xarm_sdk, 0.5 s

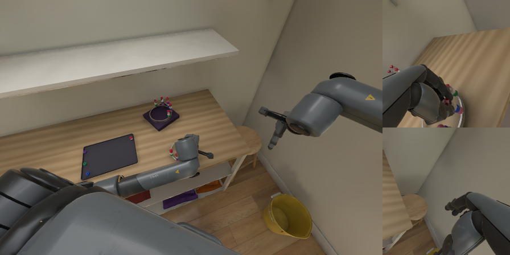R 519 -145 1074, 0 0 -100, 96 -28 0, 96, tips 17 -13 122, 29 106 123, 6 107 125, -18 107 121. L 465 149 865, 0 1 -100, -97 -24 0, 5, tips 16 -36 123, 25 -58 124, 6 -57 125, -14 -43 56. Camera 119 27 1500, 58 23 -78, 36 -93 0
right.set_servo_cartesian([519.2, -144.5, 1074.0, -179.9, -0.2, 73.9])
right.set_gripper_position(850)
right.move_thumb(16.9, -12.7, 121.9)
right.move_index(29.1, 106.0, 123.5)
right.move_middle(5.6, 107.0, 124.6)
right.move_ring(-18.0, 106.8, 121.1)
left.set_servo_cartesian([464.7, 149.0, 864.7, -179.9, 0.3, -76.4])
left.set_gripper_position(48)
left.move_thumb(16.4, -35.9, 123.5)
left.move_index(24.5, -58.2, 124.4)
left.move_middle(5.6, -57.4, 124.5)
left.move_ring(-13.6, -43.0, 56.0)

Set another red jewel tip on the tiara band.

right.set_servo_cartesian([520.1, -143.8, 1073.5, -179.9, -0.1, 73.9])
left.set_servo_cartesian([464.4, 152.1, 860.8, -180.2, 0.3, -134.9])
left.set_gripper_position(0)
left.move_thumb(17.4, -47.2, 119.6)
left.move_index(24.5, -52.3, 122.5)
left.move_middle(5.6, -53.6, 123.3)
left.move_ring(-13.4, -42.6, 56.4)
